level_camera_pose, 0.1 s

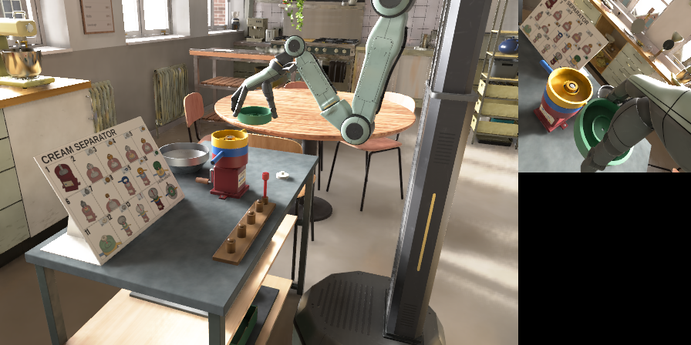R -6 341 1383, -4 100 1, -100 -4 -2, 115, tips 20 -15 147, 28 124 150, 5 122 150, -16 118 146. Base. Camera 599, 1 38 93, 100 -3 0
R498585596496600501400496498115t500500500i500500500m500500500r500500500 B500500500

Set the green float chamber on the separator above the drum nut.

R491584585496600500400496498104t499533506i498485504m501492500r501498500
